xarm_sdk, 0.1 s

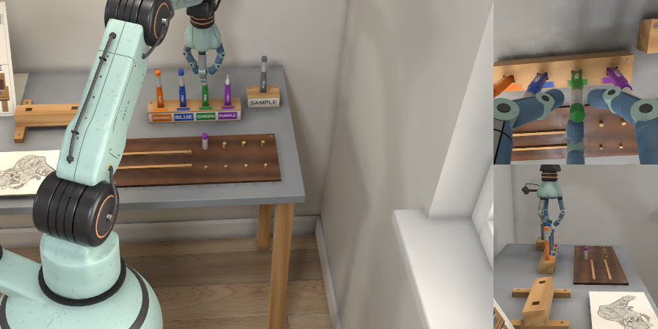R 600 69 948, 0 1 -100, -12 -99 -1, 27, tips 0 -22 147, 19 11 146, -19 10 147. Base. Camera -658 -606 2015, 65 29 -70, 41 -91 1
arm.set_servo_cartesian([599.6, 69.1, 948.0, -179.5, 0.1, -6.6])
arm.set_gripper_position(164)
arm.move_thumb(0.0, -21.8, 146.7)
arm.move_index(18.9, 10.9, 146.0)
arm.move_middle(-18.8, 10.5, 146.9)
base.move(0.0, 0.0, 0.0)

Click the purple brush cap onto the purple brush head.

arm.set_servo_cartesian([595.2, 66.7, 965.0, -179.5, 0.0, -6.6])
arm.set_gripper_position(163)
arm.move_thumb(0.0, -21.7, 146.8)
arm.move_index(19.0, 10.7, 146.1)
arm.move_middle(-18.6, 10.2, 147.0)
